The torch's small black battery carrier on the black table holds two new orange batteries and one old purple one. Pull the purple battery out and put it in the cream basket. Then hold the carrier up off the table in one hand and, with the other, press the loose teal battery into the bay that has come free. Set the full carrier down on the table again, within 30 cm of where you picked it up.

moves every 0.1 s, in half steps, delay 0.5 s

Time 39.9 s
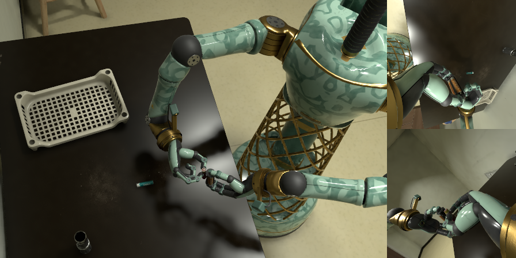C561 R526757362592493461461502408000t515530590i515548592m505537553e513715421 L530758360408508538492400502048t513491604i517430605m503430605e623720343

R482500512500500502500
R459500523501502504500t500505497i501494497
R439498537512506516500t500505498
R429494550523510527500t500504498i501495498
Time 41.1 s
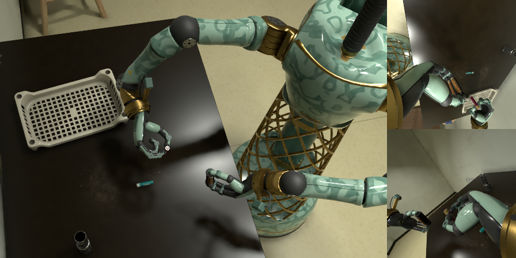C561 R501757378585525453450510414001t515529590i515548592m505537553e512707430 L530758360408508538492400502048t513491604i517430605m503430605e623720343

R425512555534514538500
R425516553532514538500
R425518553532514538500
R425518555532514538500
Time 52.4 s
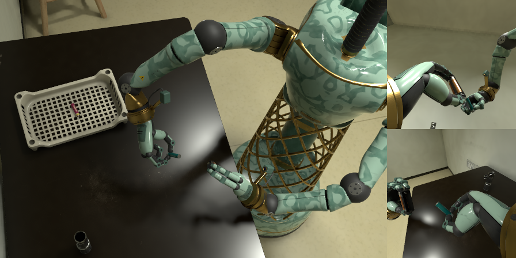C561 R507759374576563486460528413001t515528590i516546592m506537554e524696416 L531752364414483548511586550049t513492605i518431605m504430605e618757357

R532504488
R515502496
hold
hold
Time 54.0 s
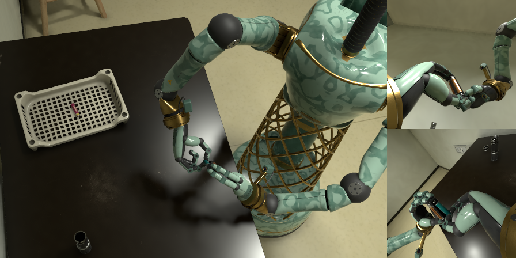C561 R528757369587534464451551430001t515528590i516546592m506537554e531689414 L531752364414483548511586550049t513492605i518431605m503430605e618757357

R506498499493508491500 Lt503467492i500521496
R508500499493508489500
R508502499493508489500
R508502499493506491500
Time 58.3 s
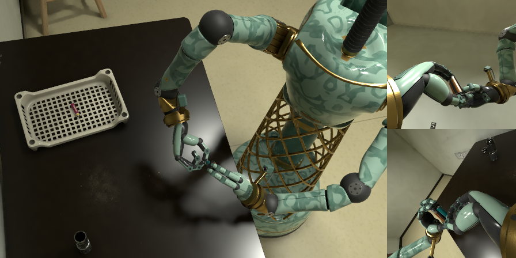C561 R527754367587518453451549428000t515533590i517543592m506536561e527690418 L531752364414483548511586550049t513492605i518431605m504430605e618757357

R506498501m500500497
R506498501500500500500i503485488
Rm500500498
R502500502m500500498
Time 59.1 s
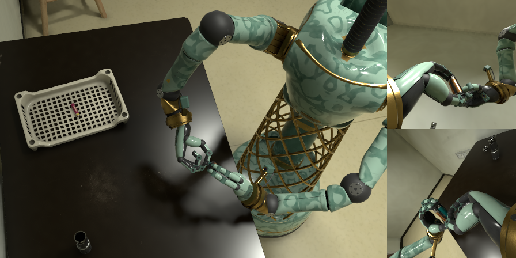C561 R528754367587517453451549428000t513535589i517541591m506536555e527690417 L531752364414483548511586550049t513492605i518431605m504430605e618757357

R484496512t503509494i502492494m500500498
Rt502504497i501497497m500500498
Rt501500499i500500499m500501499
Ri500501499m500500502
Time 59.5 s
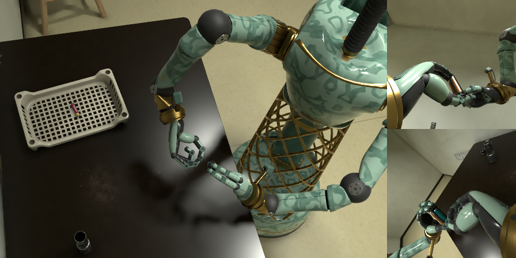C561 R523753369587517453451549428000t513535590i516541591m506537553e526691419 L531752364414483548511586550049t513492605i518431605m504430605e618757357

R502498502t501500499m500500504
Ri501500500m500499504e493504505
Rm500499503
Ri500499500m500500502
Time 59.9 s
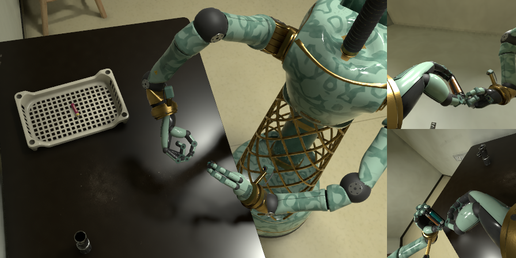C561 R519752372587517453451549428000t514534590i517542591m506538551e524692420 L531752364414483548511586550049t512491605i518431605m504430605e618757357

R504500500t500500501i500500501m500500502
Rt500494507i499510510m499499511
Rt499478515i498528516m498508532
Rt497464514i501541511m498532545
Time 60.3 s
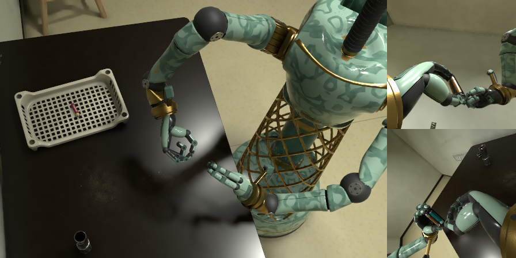C561 R519752372587517453451549428000t514533589i517543591m506537555e524692421 L531752364414483548511586550049t512491605i518431605m504430605e618757357

Rt499466507i502535502m498553536
Rt500479500
Rt501488497 Lt503467492i499521496
Rt500494498m501509499
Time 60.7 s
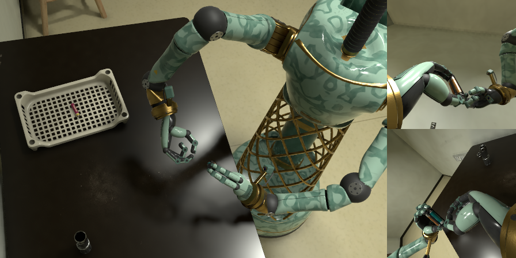C561 R519752372587517453451549428000t514530594i516549598m505535563e524692421 L531752364414483548511586550049t512491605i518431605m504430605e618757357

Rt500497499i500501500
R500496504t500511501i500491501m500492500 L504498500509500495500e506508501
R491492507t500517501i500488501m500488500 L504500500522504489500
R487488508500500504500i500487501m500489500 L504502499535506480500
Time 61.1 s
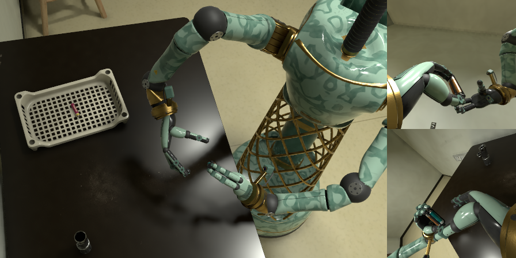C561 R519752372587517453451549428077t513495605i518588605m503581606e523692421 L531752364414483548511586550049t512491605i518431605m504430605e618757357

R485484508501498508500t500511500i500489500m500489500 L502502496548506472500
R489484507502496514500i500490500m500488500 L502502496557508467500
R496486500503494525500t500506500i500500499m500499500 L504504497560508467500e537516496
R503490494502492531500t501517498i500493499m500497499 L504504497560508467500
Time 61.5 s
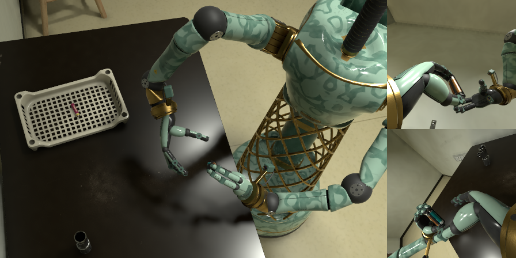C561 R519752372587517453451549428075t513496604i518583605m503585606e523692421 L531752364414483547514583554048t512491605i517431605m503430605e619758357

R507490493502492534500t500503500i500497500 L504504497561508465500
R509492491504492535500t501512498i500488499m500491499 L504502497561508465500
R511492491504492535500t499493500i500500501m500497500 L502502498562508467500
R511494489502492534500i500502500 L500506498563506465500
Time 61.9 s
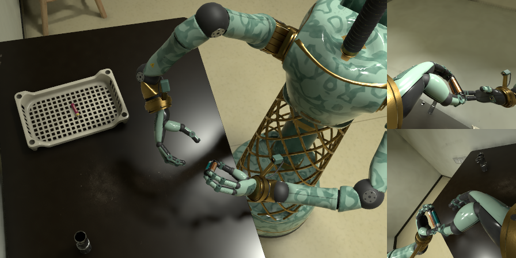C561 R515749373586525455449546427048t513509605i518569606m504570606e524690422 L530753363413485546533553578048t512491605i517431605m503430605e626760354

R511494489502492534500t499492501 L502508496561506463500
R511494489504492535500 L505506495561504463500
R513494492504492535500 L502506496563502465500
R515494492504492535500 L502506496563502465500
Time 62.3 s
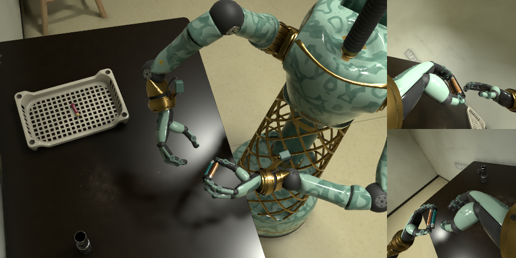C561 R516748372579547462443534425031t514520604i518562605m504566605e531685420 L531754362412488546546503589048t512491605i517431605m503430605e632761353

R513494490504492535500 L502506498563504463500
R511494491502492531500 L504506499559502465500
R511496493501494524500 L504504499554502470500
R511498495502496520500 L501506504550502472500
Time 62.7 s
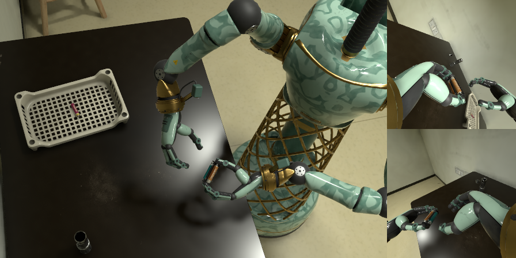C561 R517748369566568468441521422042t512512604i518566605m504567605e539680418 L531756361411491544543451576048t512491605i517431605m503430605e631747345

R508498497502496516500e515496496 L502504502543500477500e433358552
R506498499501496512500e508498497 L503498492534496482500e424372575
R504498499501496512500 L505496491530496482500
R506498497501498510500 L506502499529500481500
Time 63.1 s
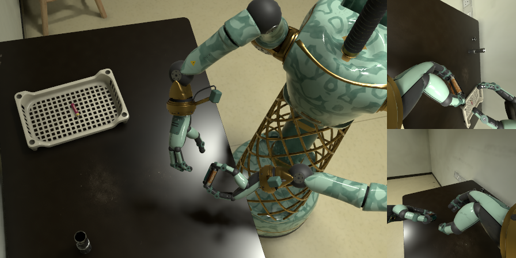C561 R519747367551581473441510420042t512512604i518566605m504567605e548677416 L531757361410495543528417549048t512491605i517431605m503430605e628729341

R506498497501498510500 L506504501526502483500
R506498499501498508500 L506504501520500488500
hold
hold
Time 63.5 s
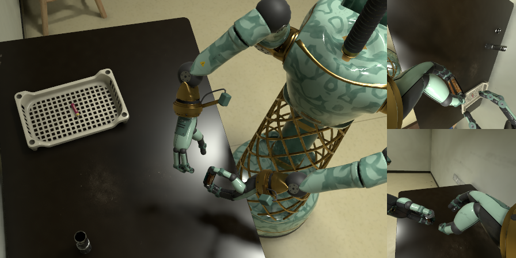C561 R520747366540588475443503418042t512512604i518566605m504567605e553676416 L530758360409497542511402516048t512491605i517431605m503430605e617704350

hold
hold
R502500500
L504500502
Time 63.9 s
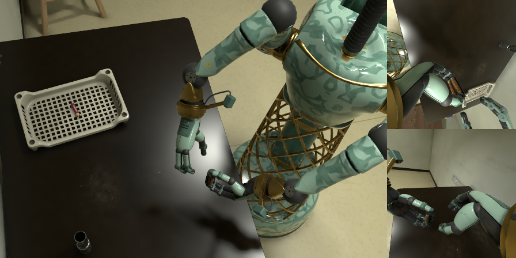C561 R520747366535591476444500417042t512512604i518566605m504567605e556676415 L531758359409500542500400500048t512491605i517431605m503430605e610699358

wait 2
R521510493
R540522483500500498500
R542526483500502498500
R536528486e495506491
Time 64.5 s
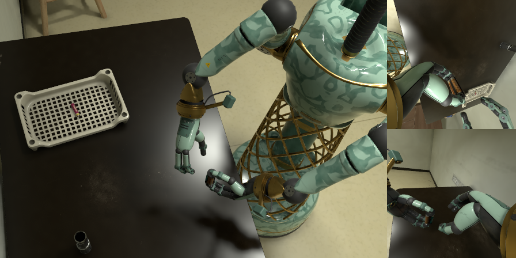C561 R520747366535591477444500417042t512512604i518566605m504567605e556676415 L531758360409500542500400500048t512491605i517431605m503430605e610699358

R526530489e480506496
R517526494e481510490
R510516499
hold
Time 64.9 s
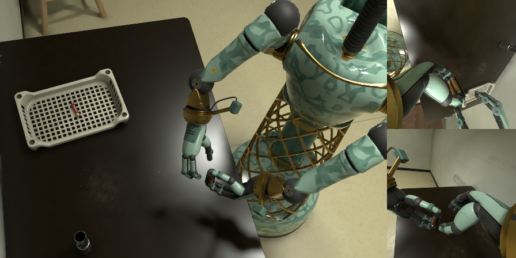C561 R525750363535591477444500417042t512512604i518566605m504567605e558676414 L531758360409500542500400500048t512491605i517431605m503430605e610699358

R504500500
hold
Rt500505500i500496500m500496500 Lt504467492
Rt500513500i500488500m500489500
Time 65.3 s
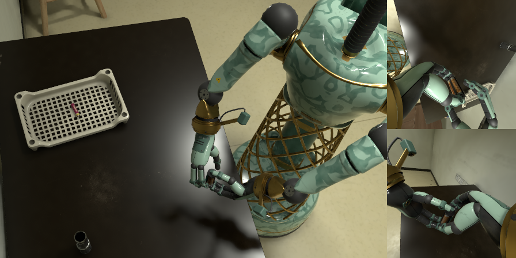C561 R529756361536590476443501418042t512512604i518566605m504567605e556677412 L531758360409500542500400499048t512491605i517431605m503430605e610699358

Rt500513500i500488500m500489500
Rt500512500i500488500m500488500
Rt500502500i500498500m500499500
Rt501505498i500497498m500500499
Rt501510496i500494497m500499498
